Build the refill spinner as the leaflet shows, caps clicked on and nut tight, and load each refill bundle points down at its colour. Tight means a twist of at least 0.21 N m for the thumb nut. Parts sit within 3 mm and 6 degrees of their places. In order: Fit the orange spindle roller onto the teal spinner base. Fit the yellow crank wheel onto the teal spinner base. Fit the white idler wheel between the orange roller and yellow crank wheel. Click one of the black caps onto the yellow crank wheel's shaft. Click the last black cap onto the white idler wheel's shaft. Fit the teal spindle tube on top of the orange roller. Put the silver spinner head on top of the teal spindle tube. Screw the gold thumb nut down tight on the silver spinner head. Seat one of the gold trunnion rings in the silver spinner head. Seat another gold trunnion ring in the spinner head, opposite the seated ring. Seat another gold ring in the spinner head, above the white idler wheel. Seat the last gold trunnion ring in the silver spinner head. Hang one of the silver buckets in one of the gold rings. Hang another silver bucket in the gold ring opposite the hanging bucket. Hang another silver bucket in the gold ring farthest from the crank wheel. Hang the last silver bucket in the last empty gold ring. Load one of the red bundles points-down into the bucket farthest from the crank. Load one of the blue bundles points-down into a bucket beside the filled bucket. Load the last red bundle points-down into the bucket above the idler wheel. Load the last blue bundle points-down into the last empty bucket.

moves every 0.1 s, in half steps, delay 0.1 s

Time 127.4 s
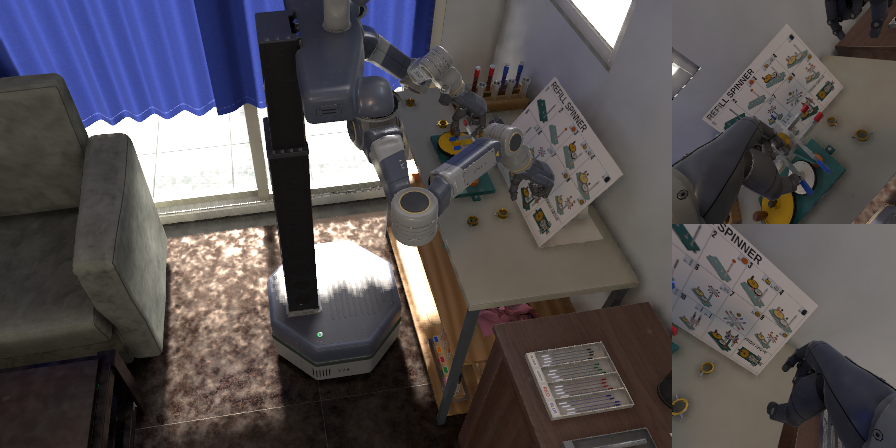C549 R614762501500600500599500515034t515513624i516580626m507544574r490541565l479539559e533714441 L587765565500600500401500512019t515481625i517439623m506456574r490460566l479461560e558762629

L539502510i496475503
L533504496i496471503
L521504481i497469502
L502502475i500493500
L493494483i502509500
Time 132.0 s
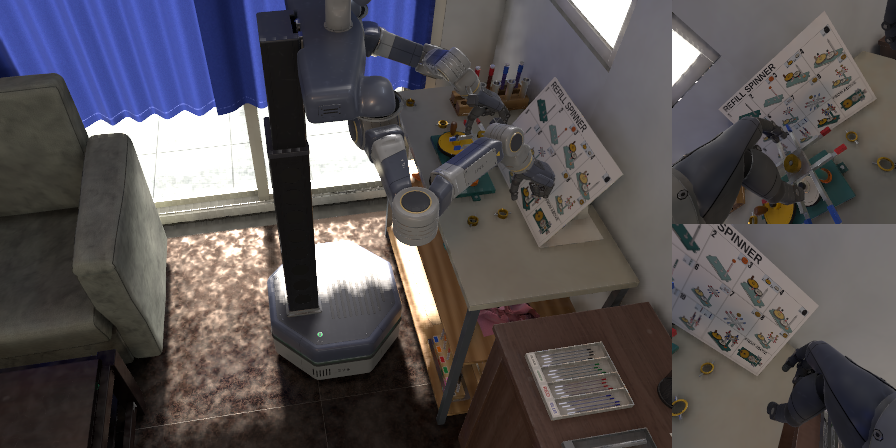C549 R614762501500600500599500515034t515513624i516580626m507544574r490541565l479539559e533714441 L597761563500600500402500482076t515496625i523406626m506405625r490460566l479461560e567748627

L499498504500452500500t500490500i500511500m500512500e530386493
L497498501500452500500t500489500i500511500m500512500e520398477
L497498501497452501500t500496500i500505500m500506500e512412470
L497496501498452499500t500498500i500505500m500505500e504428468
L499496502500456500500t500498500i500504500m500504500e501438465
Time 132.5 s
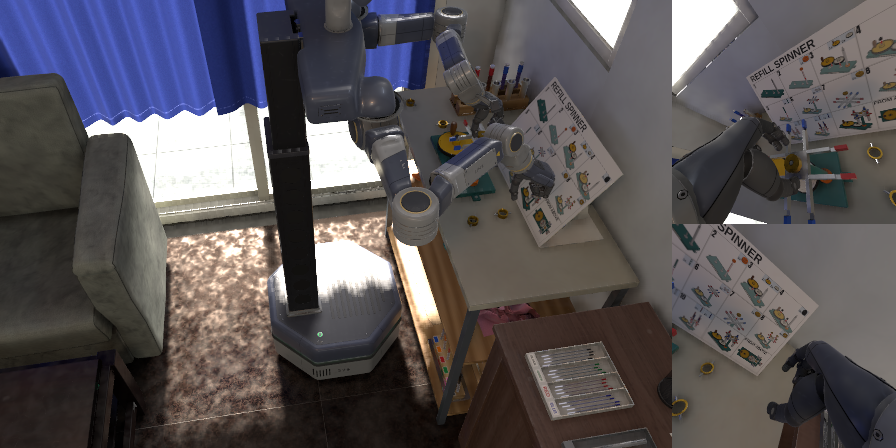C549 R614762501500600500599500515034t515513624i516580626m507544574r490541565l479539559e533714441 L597761563500600500420500440049t515485625i523420625m506421625r490460566l479461560e575718625

L499498502500472500500t500501500i501500500m500501500e499458477
Lt501494499i500503499m500503499r500500499l500500499
Lt500498500i500502500m500501500r500501500l500501500e499492502
L497500503t500493499i500504500m500503500r500500499l500500499
Lt500501500i500499500m500499500r500500501l500500501
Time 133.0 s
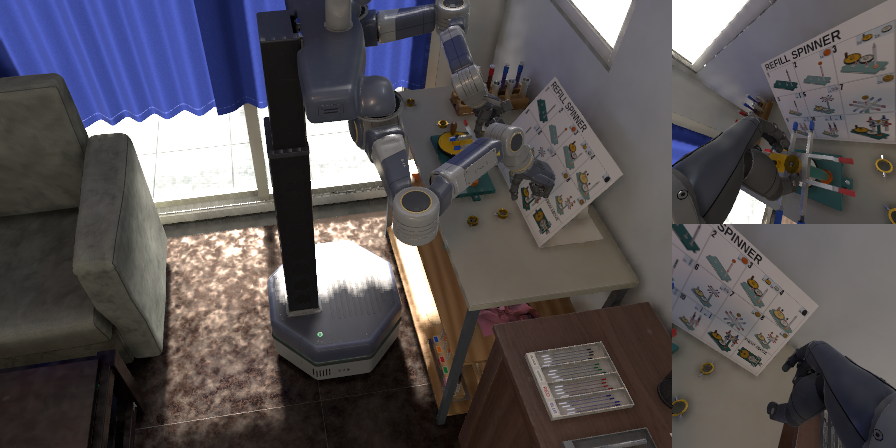C549 R615762501500600500599500515034t515513624i516580626m507544574r490541565l479539559e533714441 L597761563500600500431501427041t515481624i524425625m506425625r490460566l479461559e575708621

Li500499500m500499500
Li500499500
hold
L496502501t500496500i500504500m500504500
L496514501499500502500t500495500i500504500e499494496
L494526500i500504500m500504500e499488497
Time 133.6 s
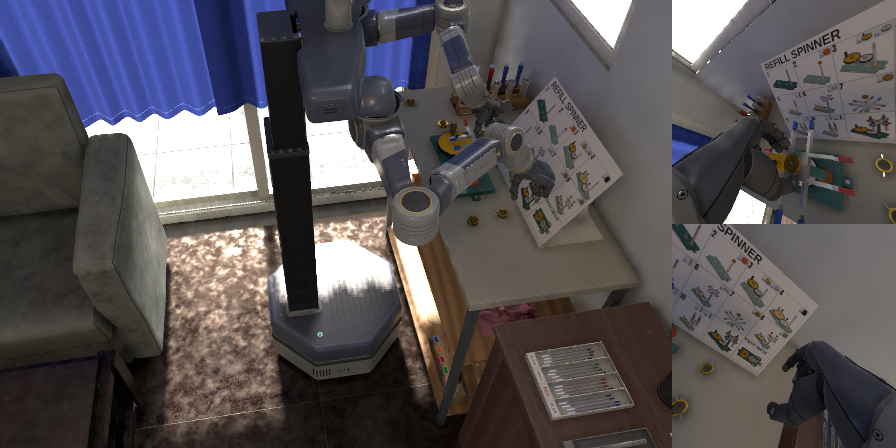C549 R615762501500600500599500515034t515513624i516580626m507544574r490541565l479539559e533714441 L597761563500600500431500427039t515480624i524426625m506426625r490460567l479461560e575708621

L496520501t500496500i500504500m500504500e499492496
Lt500497500i500504500m500504500
L497498501498500499500t500497500i500504500m500504500
Lt500497500i500504500m500504500
Lt500496500i500504500m500499500
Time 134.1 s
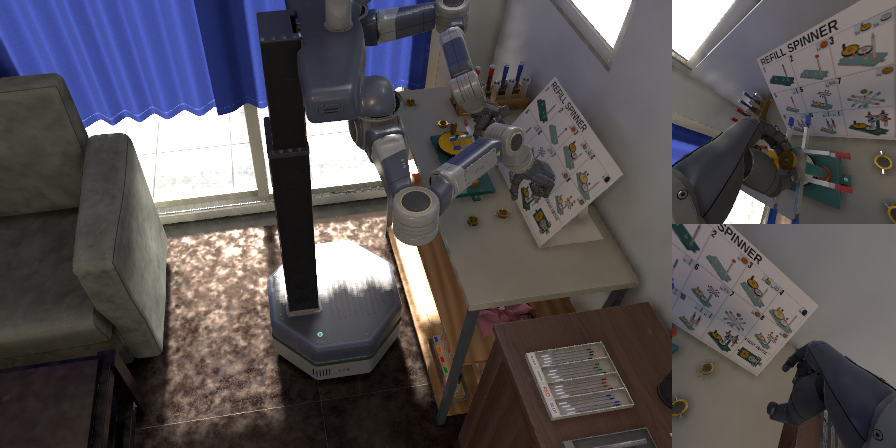C549 R615762501500600500599500515034t515513624i516580626m507544574r490541565l479539559e533714441 L597765563500600500431499427028t515474624i524432625m506432625r490460567l479461560e575706620

Li500499500m500499500
Lt500494499i499503499m500504499r500500499l500500499
Lt502480493i498511496m499512496r500500497l500500497
Lt503472489i498517495m499516494l501500497
Lr500500497
Lt503472489i498516495r500500497l501499497
Lm500515494r500500497
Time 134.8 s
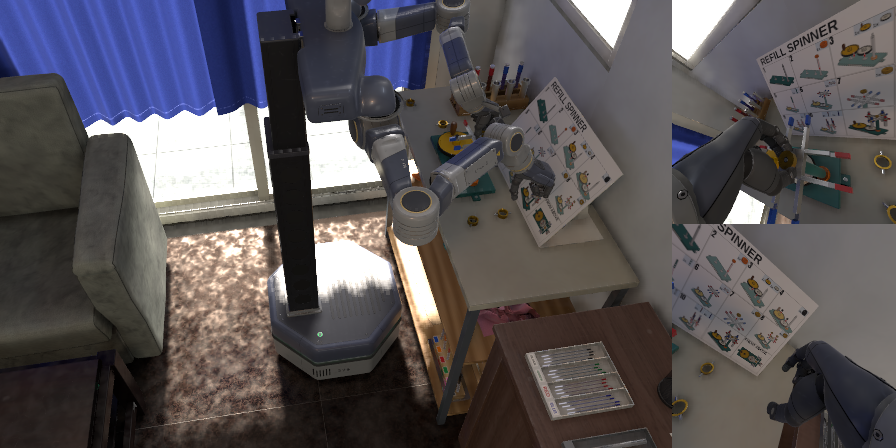C549 R615762501500600500599500515034t515513624i516580626m507544574r490541565l479539559e533714441 L597765563500600500431499427022t516471624i524434625m506434625r490460563l479461557e575706620

Lt503471488i498516495r500500497l500500498
L497496503t503470488i498517495r500500497l500500498
Lt503470487m500516493l500500498
Lt503469487i497518494r500499497l500499498
Lt503468486l500499498
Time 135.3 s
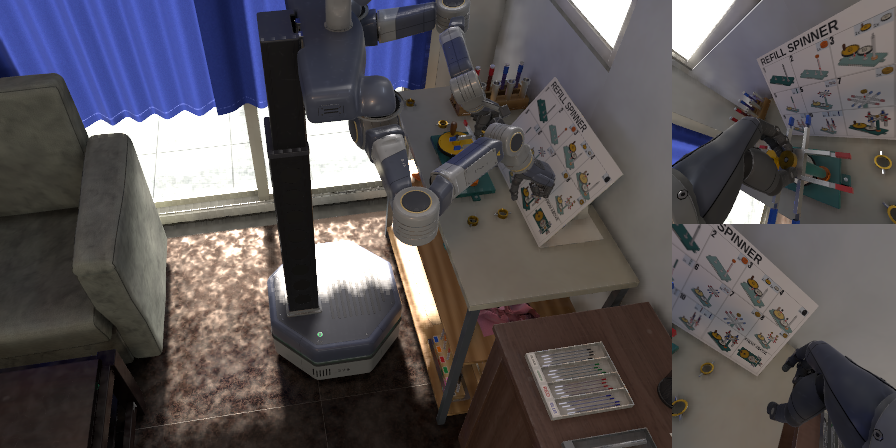C549 R615762501500600500599500515034t515513624i516580626m507544574r490541565l479539559e533714441 L597765563499600500431499427022t516471624i525435625m507434625r491460559l479460553e575706621

Lt503467486m499517493
L497498501500504500500t503466485r499499499l500499499e499490504
L497498501500512500500t504465484i496519493e496474505
L497496501500518500500t504463482i496520492m498519491r499499499e494464506
L497496501500520500500r500498499e493462510
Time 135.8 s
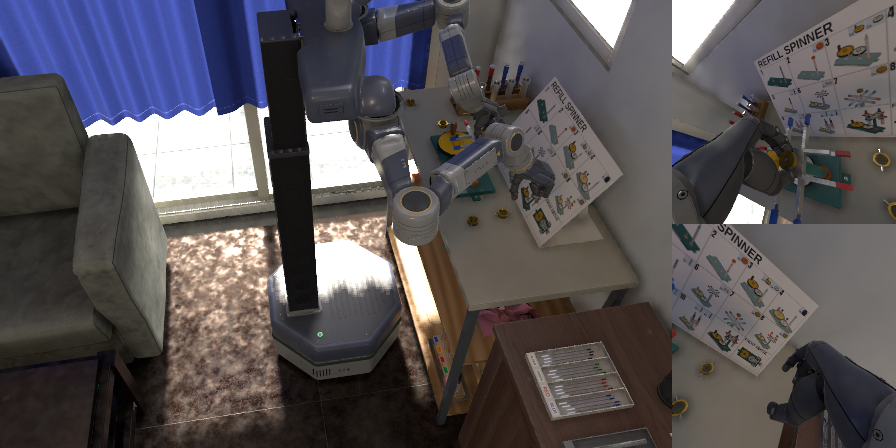C549 R615762501500600500599500515034t515513624i516580626m507544574r490541565l479539559e533714441 L597765563500600500427499431022t516471624i524434625m507434625r490458557l478458551e574704621

L497498501500518500500i497521492e493470508
L497498503500518500500
L497496503498520499500
L497496501498520499500
L497498501500518500500
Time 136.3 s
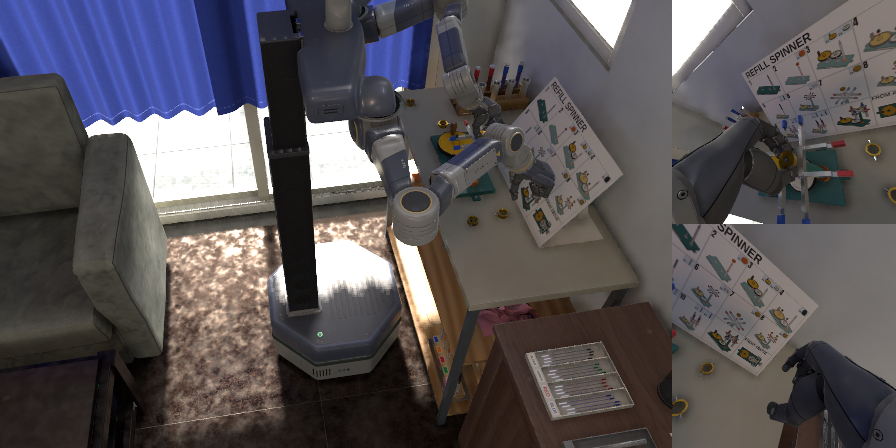C549 R615762501500600500599500515034t515513624i516580626m507544574r490541565l479539559e533714441 L597765563500600500417499444021t517470624i523434625m504435625r490457556l478458551e573697625

L497496501500518500500
L497496501500518500500t501463482m501517492
L497498501500518500500
L497498501500520500500
L497496501498520499500
